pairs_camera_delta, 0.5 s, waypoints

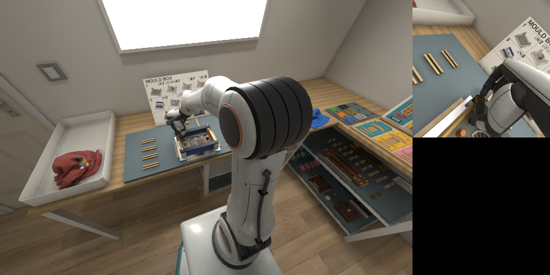R -163 -29 825, 0 69 73, -67 -54 51, 7, tips 25 47 154, 25 86 156, 9 64 89, -15 61 79, -31 59 72. Base. Camera 669, 0 -68 -74

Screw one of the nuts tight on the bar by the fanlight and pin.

position x=+1 y=+1 z=+0 rotation rx=+0.1 ry=+12.2 rz=+12.9 grip=-7 thumb thumb_x=+1 thumb_y=+15 thumb_z=-6 index index_x=+3 index_y=-15 index_z=-7 middle middle_x=+0 middle_y=-1 middle_z=+1 ring ring_x=+0 ring_y=+0 ring_z=-1 little little_x=+1 little_y=+0 little_z=+1 | base forward=+0 left=+0 turn_left=+0.0
